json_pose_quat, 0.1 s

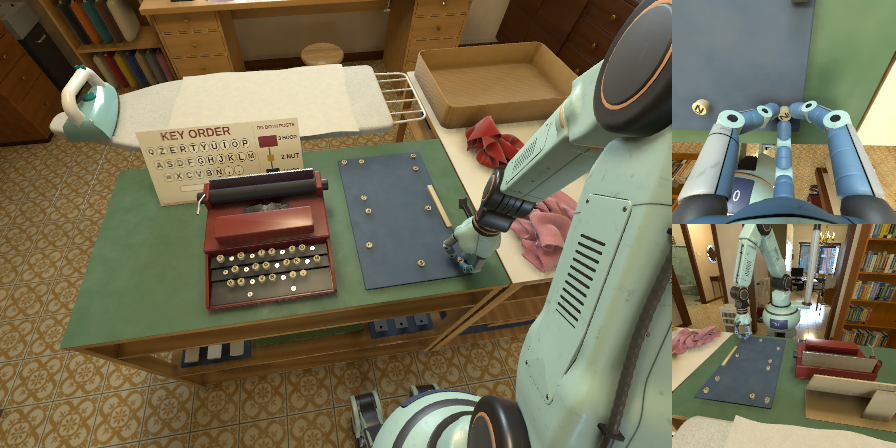R 342 -154 844, 0 0 -100, -47 -88 0, 14, tips 0 -14 147, 13 8 146, -13 8 147. Base. Head -8 56. Camera 43 200 1515, 55 -8 -83, -14 -99 0
{"arm": {"position": [0.342, -0.154, 0.844], "rotation": [0.001, -0.970, 0.244, 0.002], "gripper": 0.014, "thumb": [0.000, -0.014, 0.147], "index": [0.013, 0.008, 0.146], "middle": [-0.013, 0.008, 0.147]}, "base": [0.000, 0.000, 0.000], "head": [-0.138, 0.980]}

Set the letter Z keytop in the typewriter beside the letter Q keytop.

{"arm": {"rotation": [0.001, -0.970, 0.242, 0.002], "gripper": 0.013}, "head": [-0.138, 0.978]}
